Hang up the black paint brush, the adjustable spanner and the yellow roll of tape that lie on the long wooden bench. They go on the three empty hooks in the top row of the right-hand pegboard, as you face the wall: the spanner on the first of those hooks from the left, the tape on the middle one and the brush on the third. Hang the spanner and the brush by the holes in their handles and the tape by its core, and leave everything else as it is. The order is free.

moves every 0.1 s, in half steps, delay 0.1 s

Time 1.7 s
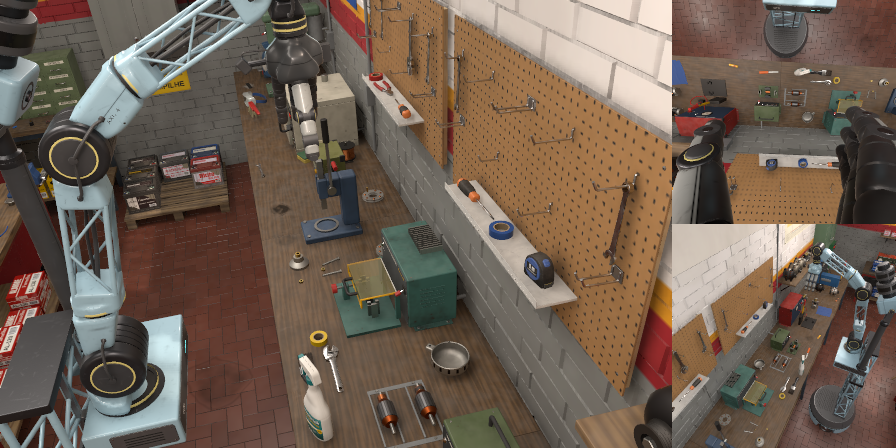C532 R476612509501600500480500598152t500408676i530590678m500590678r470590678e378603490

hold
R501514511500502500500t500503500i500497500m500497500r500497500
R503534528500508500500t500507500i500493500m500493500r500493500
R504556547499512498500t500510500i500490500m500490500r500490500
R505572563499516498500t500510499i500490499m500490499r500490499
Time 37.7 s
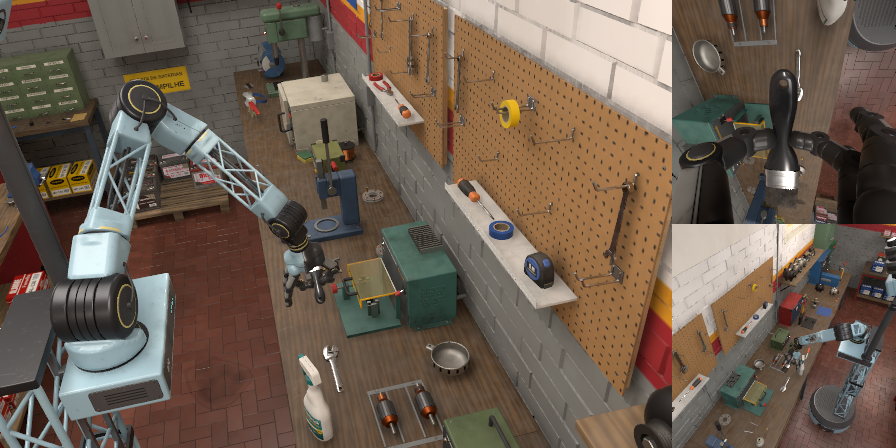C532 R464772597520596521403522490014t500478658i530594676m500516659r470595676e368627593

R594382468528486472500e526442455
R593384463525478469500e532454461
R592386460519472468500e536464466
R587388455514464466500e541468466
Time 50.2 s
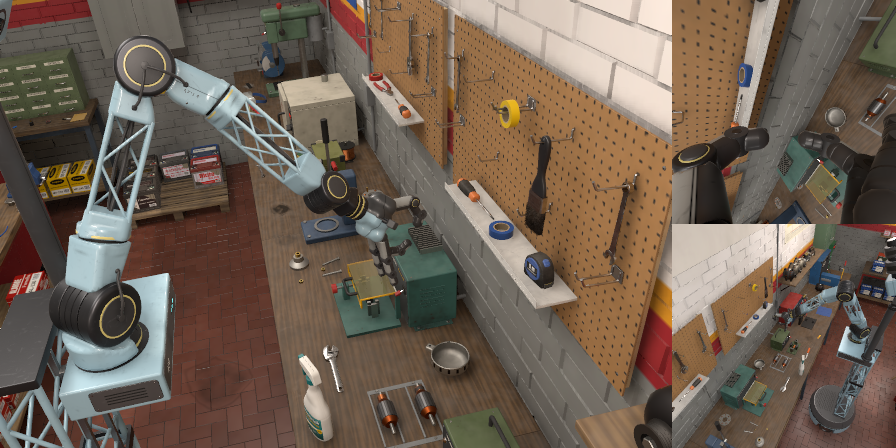C532 R530714561572565524445575463034t500470658i530624657m500528660r470625657e398587541

R436598569518514536500
R435596570512514537500e552518487
R436588564507512535500e553518484
R443576556500508531500e557518475
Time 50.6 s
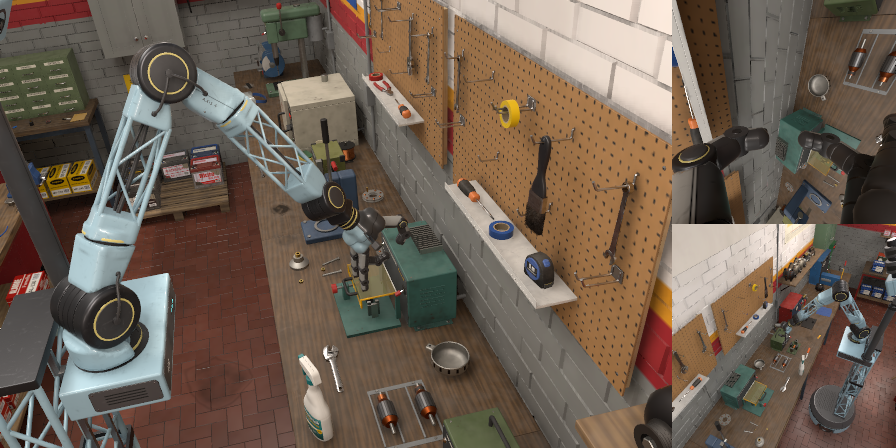C532 R517734575558577526425563480034t500470658i530624657m500528660r470625657e407590540

R451566545497506529500
R453560540494506528500
R455560539491506527500e583528451
R453562540491506527500e581536461
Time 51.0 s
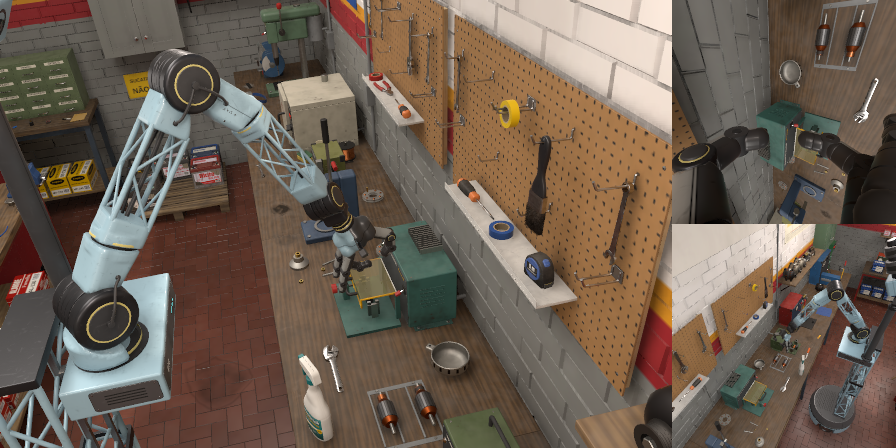C532 R506749585544587522413547485034t500470658i530624657m500528660r470625657e418594536

R450566542488506529500
R440582545482506534500
R431598549476504537500
R429610546474502536500
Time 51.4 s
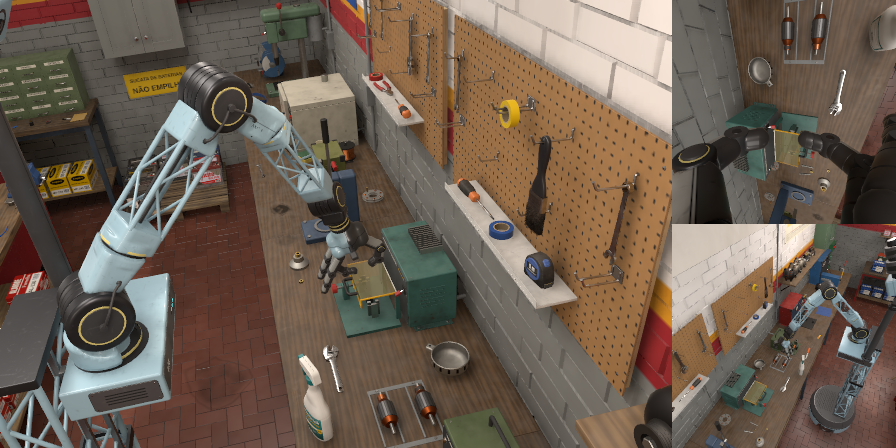C532 R495763593526596511405528486034t500470658i530624657m500528660r470625657e434604532

R432610538473498534500
R435618522473494530500
R439626509473492523500e538616570
R446636501479490515500e525614575
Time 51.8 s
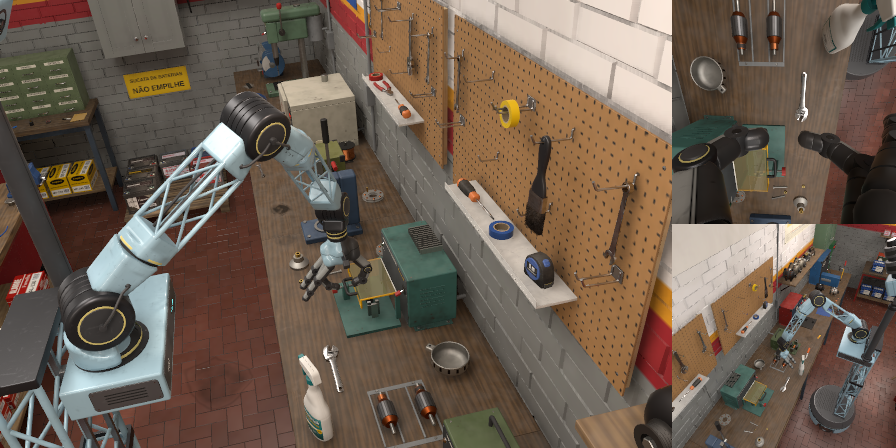C532 R481785600503600492401502483034t500470658i530624657m500528660r470625657e448625541

R453638495483492511500e517610568
R461638491
R473636487496500502500
R482634487499502498500
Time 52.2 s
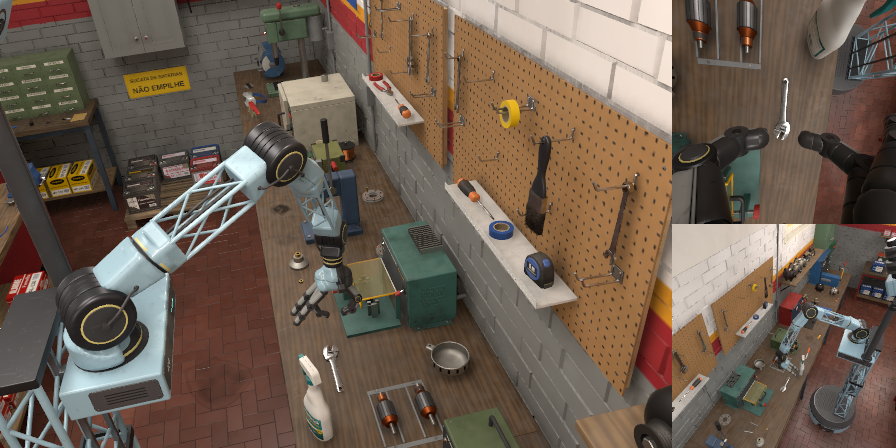C532 R471814600495598480403490478034t500470658i530624657m500528660r470625657e453648555

R486636485501504497500
R488626486e504598529
R492608484e501588524
R496582484e501568515
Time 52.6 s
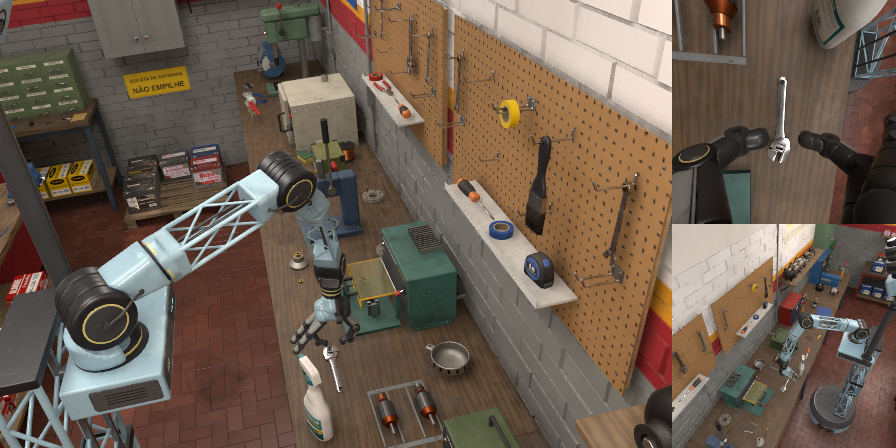C532 R468841597494598479402490481034t500470658i530624657m500528660r470625657e455670562

R498562488e502552508
R500538491e499532507
R500520496e496514506
R499506498
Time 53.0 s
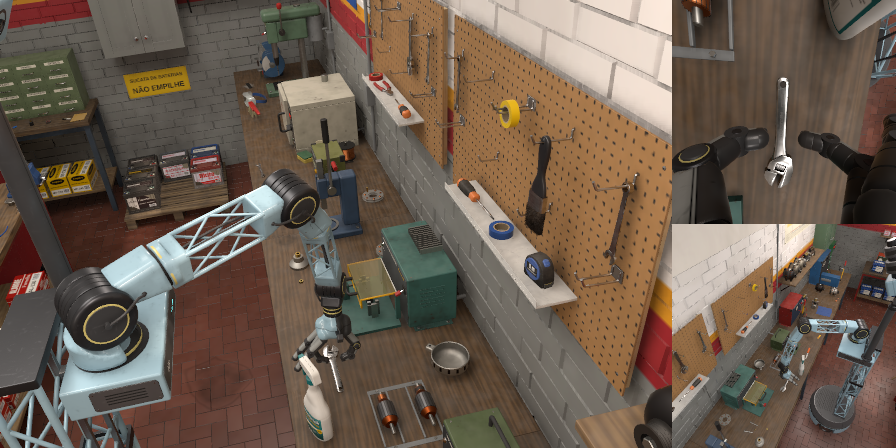C532 R467855594495598479402491481034t500470658i530624657m500528660r470625657e455682564

hold
hold
hold
R499520498510502497500
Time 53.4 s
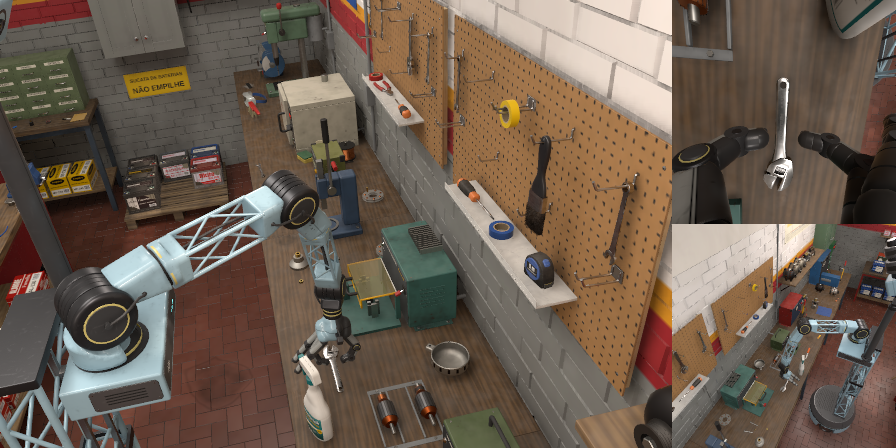C532 R467856594495598480402491480034t500470658i530624657m500528660r470625657e455682564

R496540497522502495500
R495556496526502493500
R498556496526502493500
R496550497518500495500
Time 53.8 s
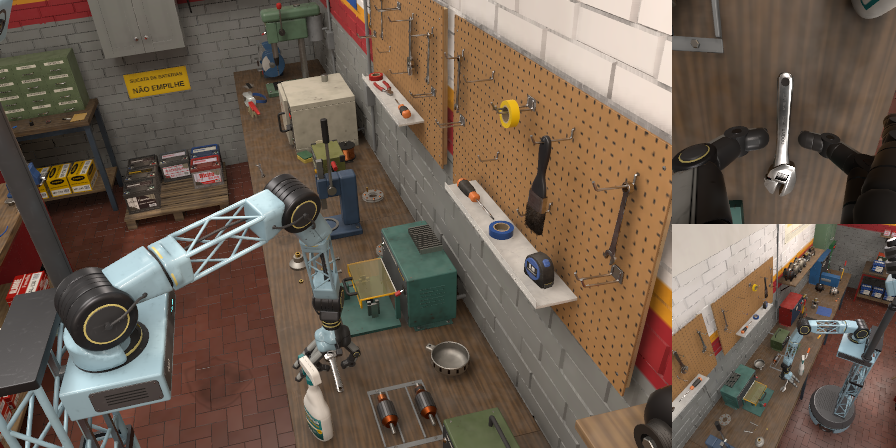C532 R467864594498600493402497481034t500470658i530624657m500528660r470625657e455684564

R501534497512500496500
R500516500
hold
R499502498
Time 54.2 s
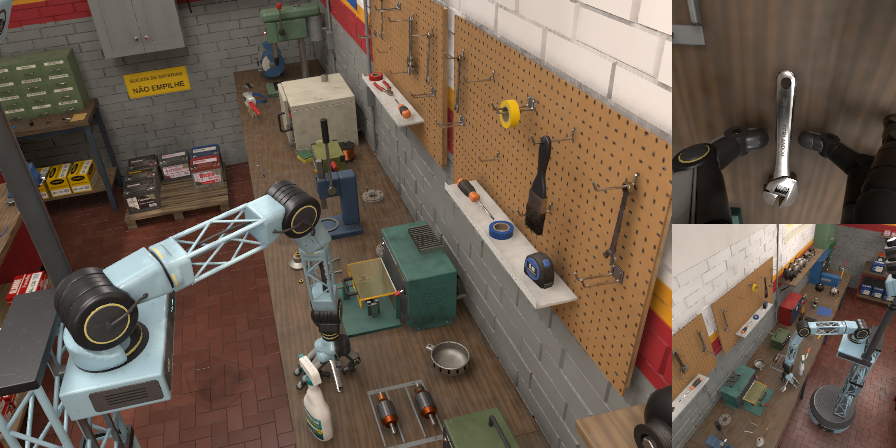C532 R467870594500600500402500481034t500470658i530624657m500527660r470625657e455689565

hold
hold
Rt500504500m500497500
Rt500505500m500495500
hold
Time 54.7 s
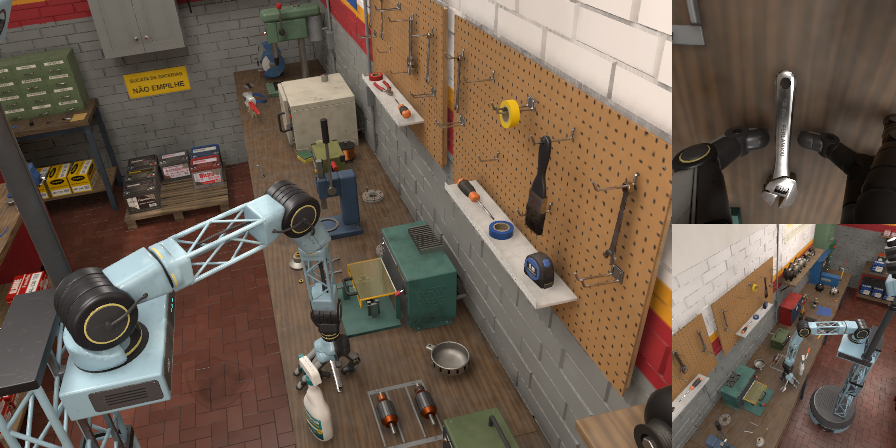C532 R467870594500600500402500481031t500471658i530624657m500526660r470625657e455689565

Rt500504500m500495500
Rm500495500
Rt500503500m500495500
Rt500503500m500495500
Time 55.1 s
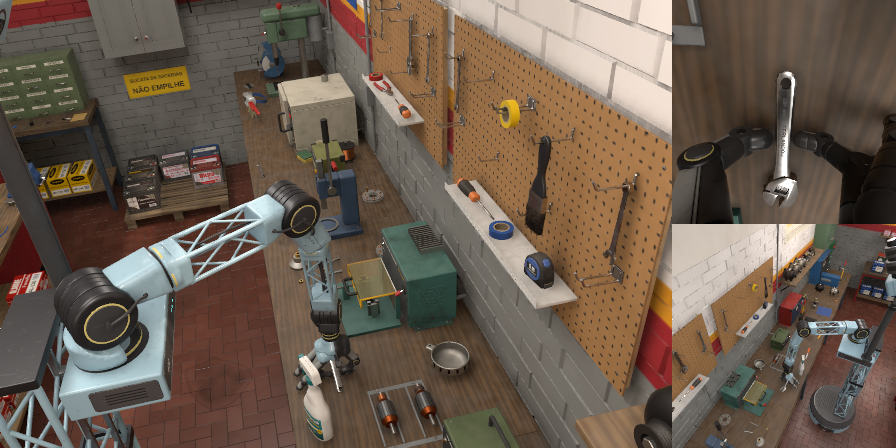C532 R467870594501600500402500481021t500475658i530624657m500520660r470625657e455689565

Rt500504500m500501500
Rt500504500m500501500
Rt500505497i500497503m500489495r500497503
Rt500511493i500494505m500477487r500493506
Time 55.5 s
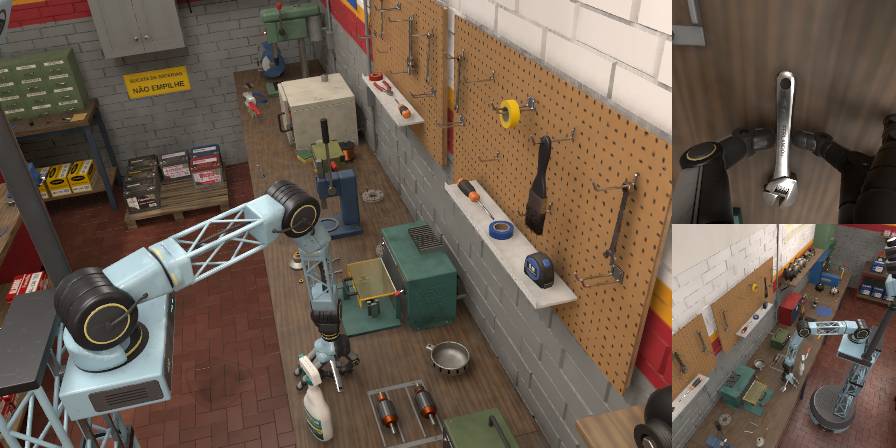C532 R467870594501600500402500481017t500478658i530624657m500519660r470625657e455689565

Rt500517489i500493506m500470480r500493506
R500496500t500516490i500492506m500473482r500492506
R500490500t500516492i500492506m500473484r500492506
R502480504t500516491i500492506m500473483r500492506
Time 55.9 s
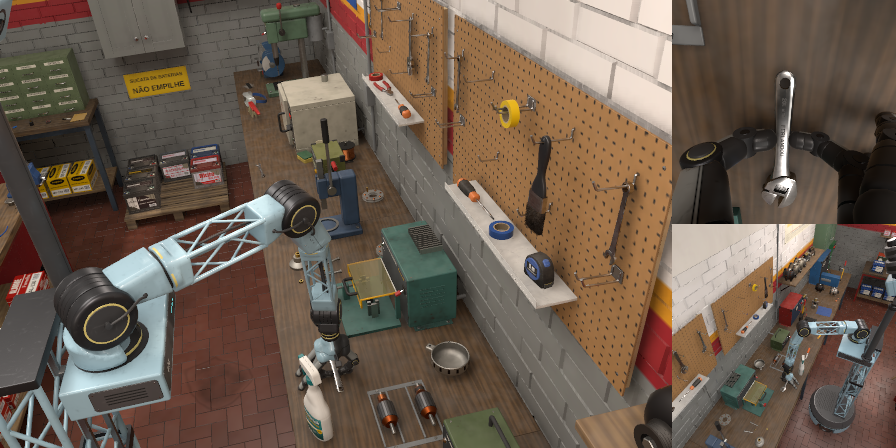C532 R467869594500600500402500481013t500479657i530617663m500515659r470617663e455689565

R504472507t500517490i500492505m500472482r500492505
R504462516t500518489i500492505m500472481r500492505
R507452521i500492505r500492505
R507448528i500492505r500492505
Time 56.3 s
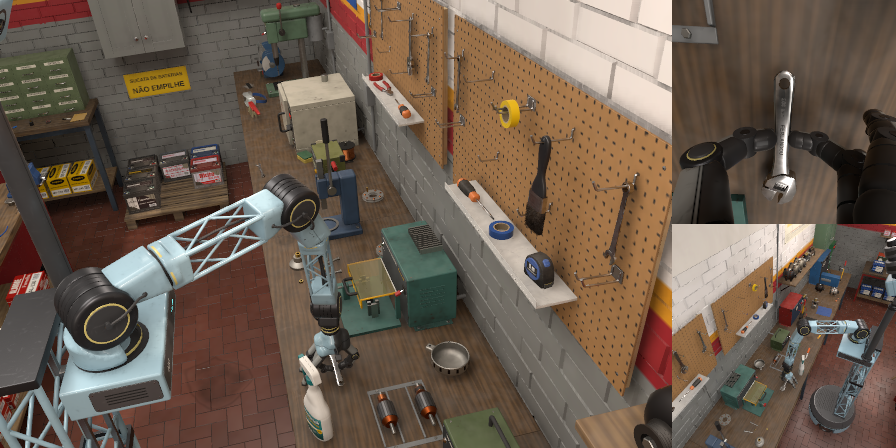C532 R467863596500600499402500481012t500479658i530607670m500515660r470607670e455685565

R507450526i500492505r500492504
R506462520
R503480510
Ri500499500r500496502
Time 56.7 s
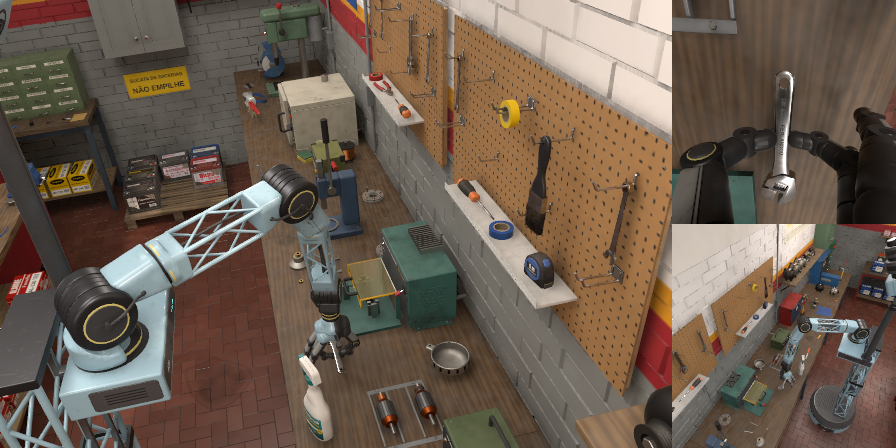C532 R469855601501600499402500481012t500479658i530599675m500515660r470598675e455677564

hold
hold
R500474504i500497501
R502448508e497456495
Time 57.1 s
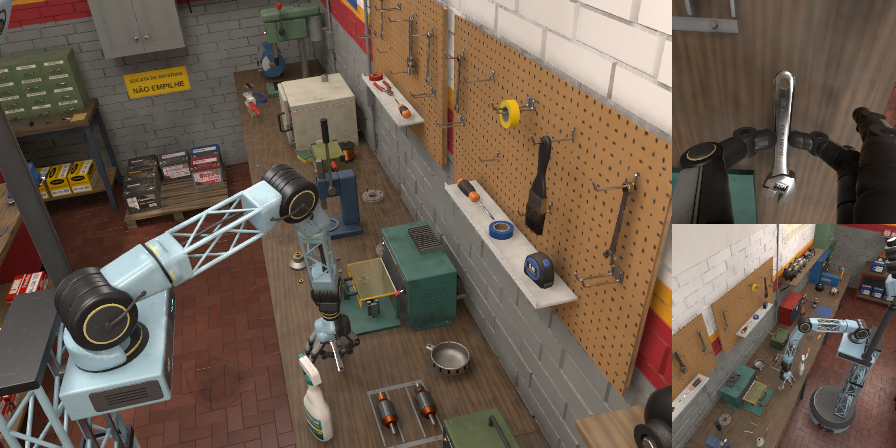C532 R469855601500600499402500481012t500479658i530598675m500515660r470595677e455677563

R504418516503498501500e496432488
R503400519e496418479
R507382523500498500500e497406468
R510370524500498500500e496404462
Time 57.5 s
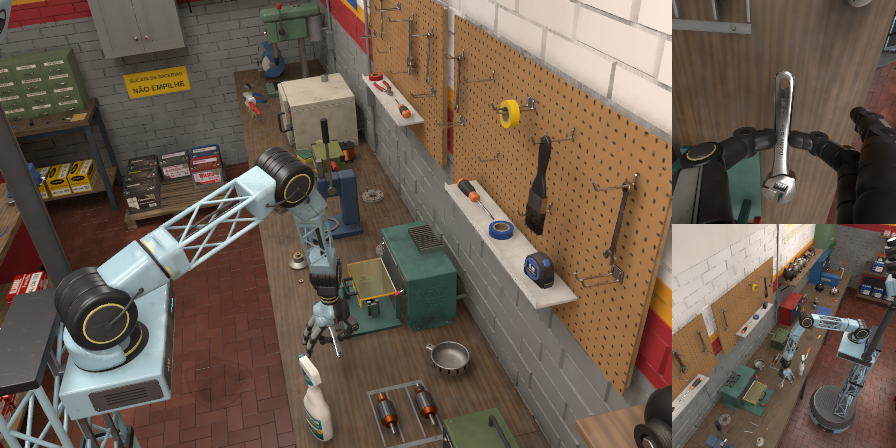C532 R469838604500600500402500480012t500479658i530595676m500515660r470595677e454665562

R512364523500496500500e495404455
R514364522501494502500e496406448
R520364517505492504500e507416431
R523364513508492507500
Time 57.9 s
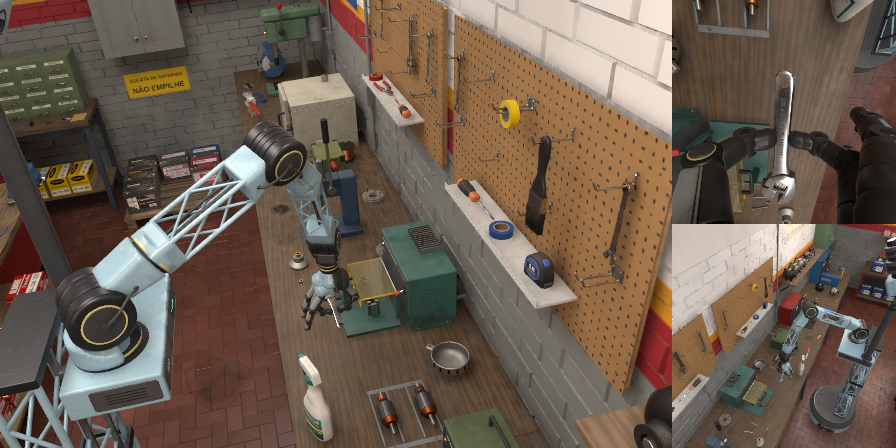C532 R472811609501600500403501477012t500479658i530595676m500515660r470595677e452645554

R528364506514490511500
R530362502517488511500
R534364500519482511500
R535364502522476509500e520456382
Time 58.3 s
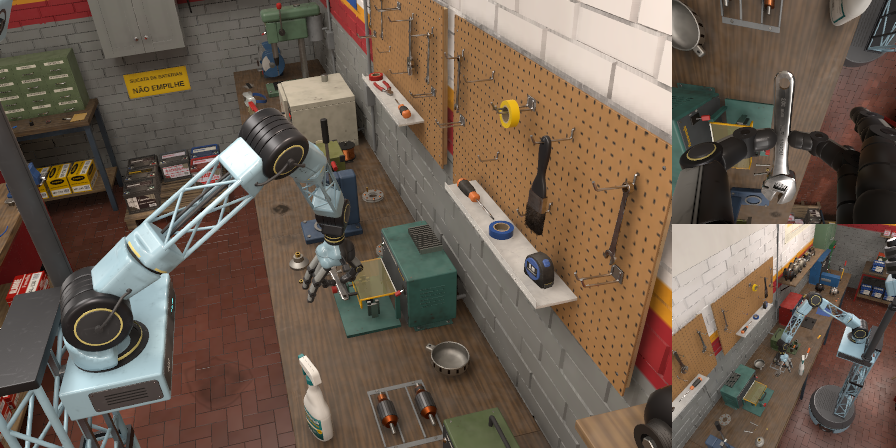C532 R477784611495599509405498470012t500479658i530595676m500515660r470594677e456630534

R537366501522472504500e514462387
R538366500522468500500e509466394
R538366500520464494500
R538366500518460491500
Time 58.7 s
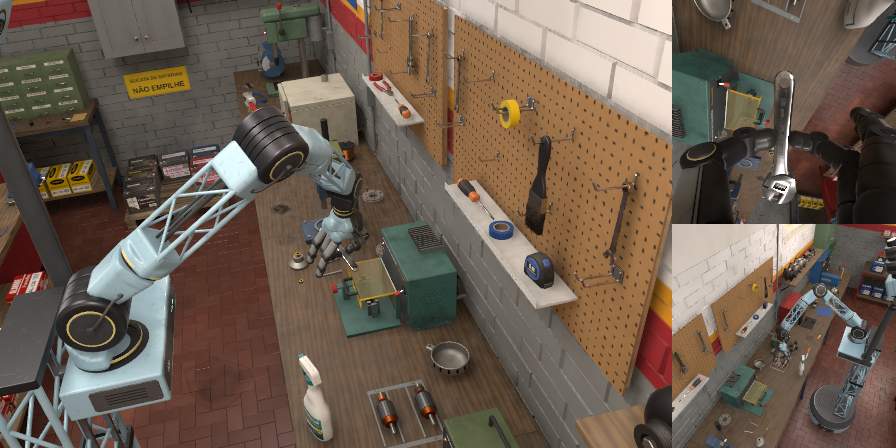C532 R484757611490597521413502451012t500479658i530595676m500515660r470594677e458621513

R539368502513458486500e503486419
R541370501509456482500e500488435
R541370501504454478500
R539370502501454475500
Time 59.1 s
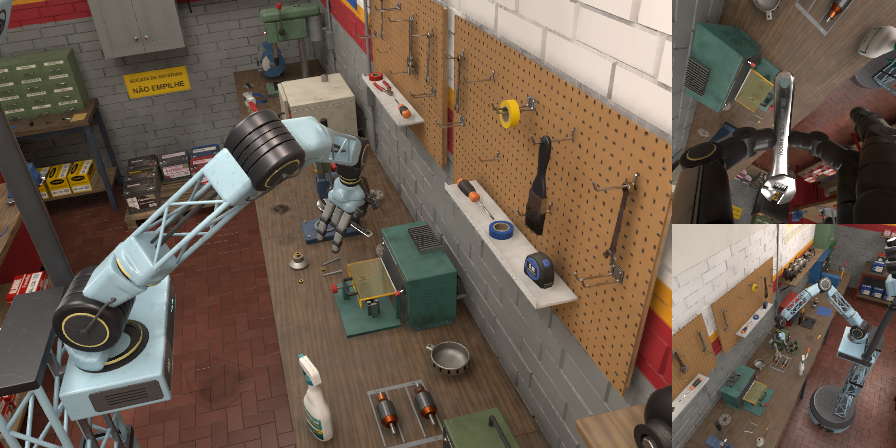C532 R492731612494596526433515427012t500479658i530595676m500515660r470594677e457617497

R537370506497456472500
R537370506492458471500
R539372505489462470500
R539372505486464469500e458458519
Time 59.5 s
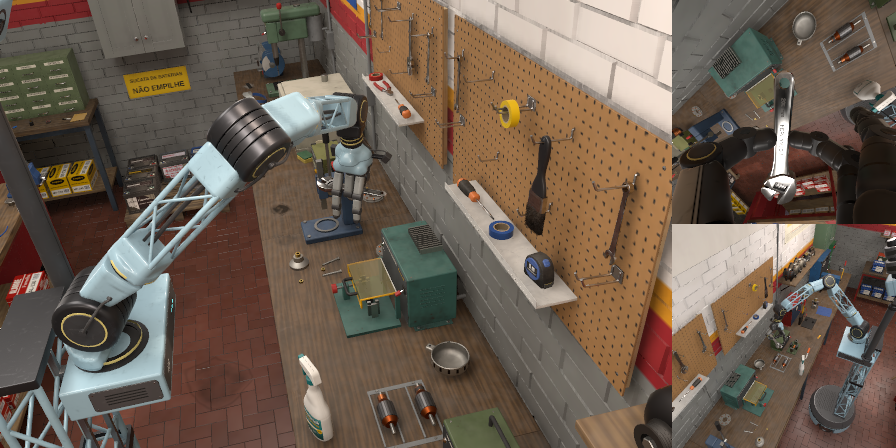C532 R500705612505597522462523410012t500479658i530595676m500515660r470594677e452609494

R536372504486466469500e457458522
R536370504485466467500
R538370503487468466500
R540372504487470466500
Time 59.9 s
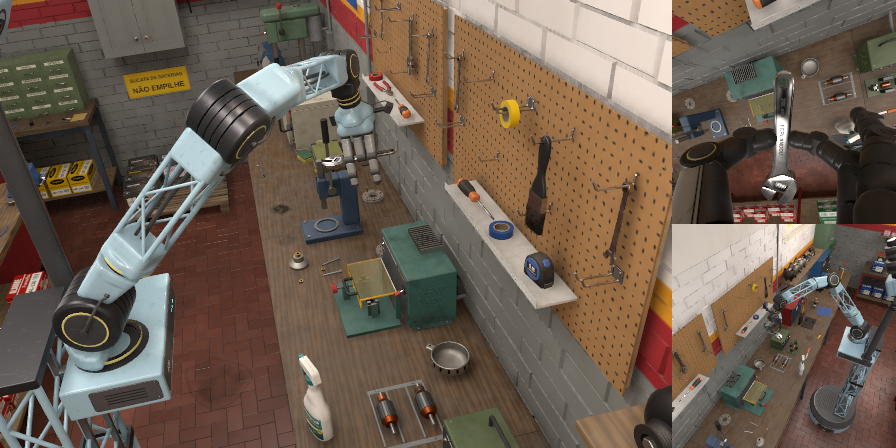C532 R508679613522596516491519402012t500479658i530595676m500515660r470594677e444601497

R545374504487474466500
R548376507490476467500
R559380510492480468500
R571388511492482468500
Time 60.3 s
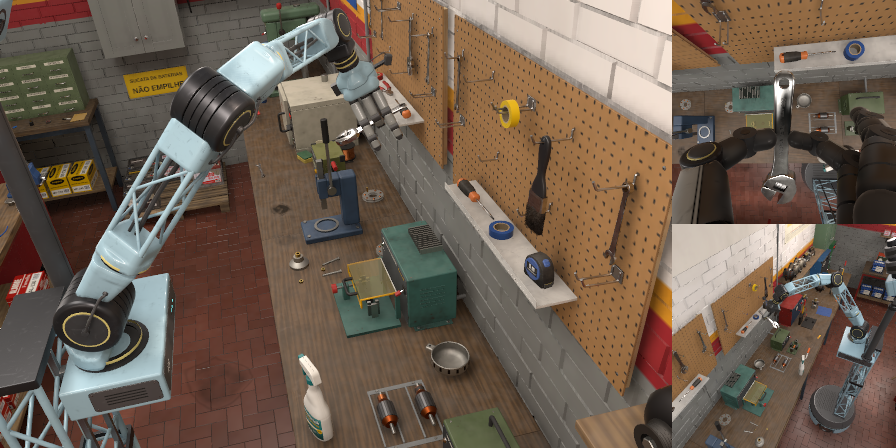C532 R517653614541590515513510401012t500479658i530595676m500515660r470594677e437596500

R591406514496488471500
R605428520501492475500
R608454521504498482500
R599474521504502487500
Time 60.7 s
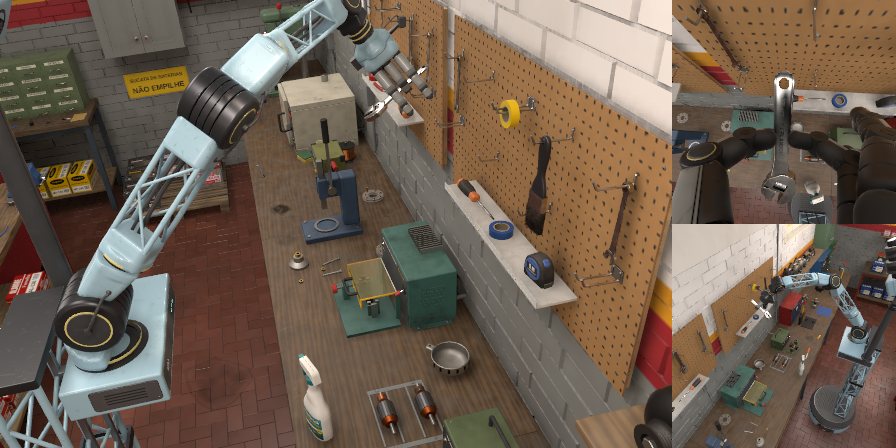C532 R536635617555582517523504403012t500479658i530595676m500515660r470594677e438598507

R575488515
R552492514502500495500
R530496507
R515498503
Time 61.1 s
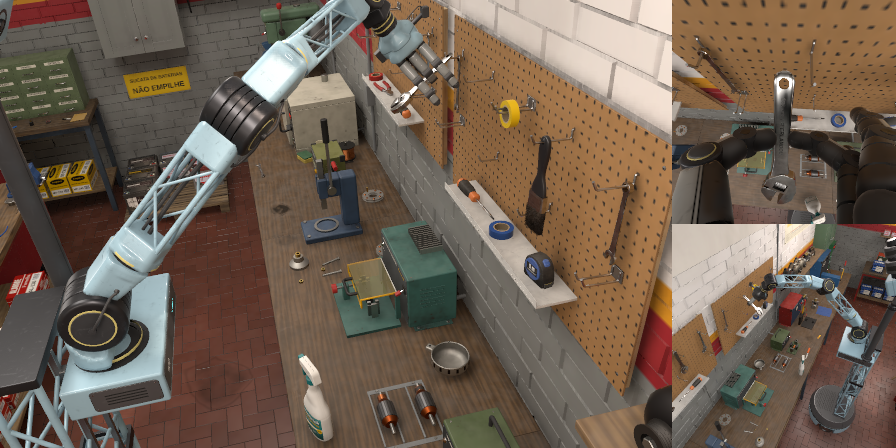C532 R550633620559579517522504403012t500479658i530595676m500515660r470594677e444606516

R506498499
hold
hold
R503506485
R510514468502498499500
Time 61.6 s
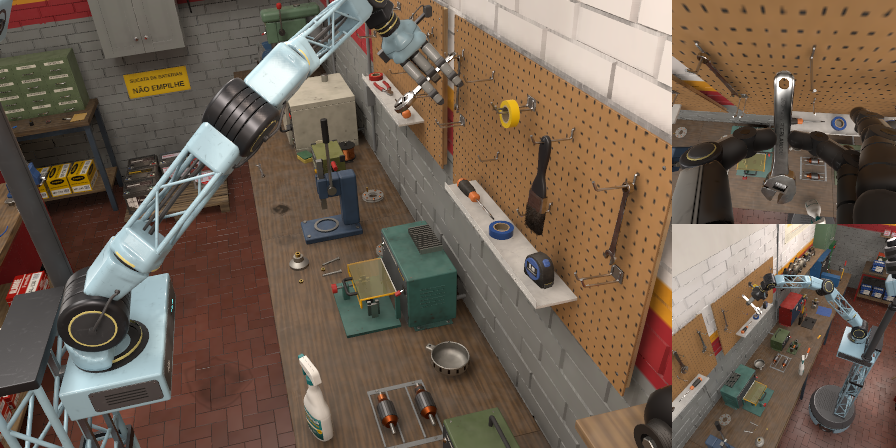C532 R552633620559579517522505403012t500479658i530595676m500515660r470594677e445608518

R516524453502496499500
R518526452
R516524465503498501500
R511518481
